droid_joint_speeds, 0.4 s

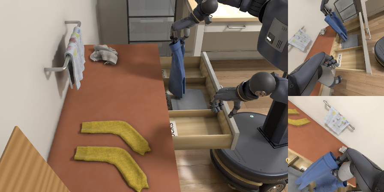R joints 100 43 -89 120 55 -95 90, 535 -156 923, 13 -4 -99, 96 -26 14, 0, tips 15 31 124, 21 46 124, 5 46 125, -13 47 121, -28 48 110. L joints 78 67 -70 99 111 -71 -41, 507 277 870, 0 0 -100, -34 94 0, 31, tips 15 -24 124, 21 -69 125, 4 -70 125, -13 -70 122, -28 -72 109. Torso joints 535. Base. Camera 1002 911 1550, -21 -74 -63, -96 28 0

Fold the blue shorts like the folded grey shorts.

[-0.05, -0.15, 0.00, -0.08, -0.01, -0.03, 0.07, 1.00, 0.000, 0.000, 0.000, 0.000, 0.000, 0.000, 0.000, 0.000, 0.000, 0.000, 0.000, 0.000, 0.000, 0.000, 0.000, 0.00, 0.00, 0.00, 0.00, 0.00, 0.00, 0.00, 0.68, 0.000, 0.000, 0.000, 0.000, 0.000, 0.000, 0.000, 0.000, 0.000, 0.000, 0.000, 0.000, 0.000, 0.000, 0.000, 0.000, 0.000, 0.000, 0.000]
